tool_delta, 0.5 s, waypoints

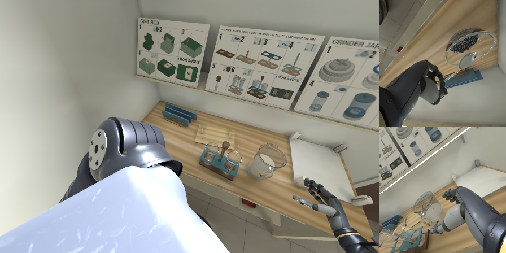R 455 551 133, -56 37 74, 80 0 61, 89, tips 15 -5 124, 21 99 125, 4 98 125, -12 99 122, -27 95 107. L -293 667 494, 48 -12 87, -26 -96 2, 0, tips 18 -41 106, 19 -53 107, 6 -46 63, -10 -43 56, -22 -42 51. Base. Head 55 50. Camera 776, 0 76 64, 100 0 0

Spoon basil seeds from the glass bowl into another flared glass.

R500500500500500500499t500500500i500499500m500500500r500499500l499503498 L518472500477509486501t503480486i504519485m500500500r500501500l500500500 B500500500 E499500
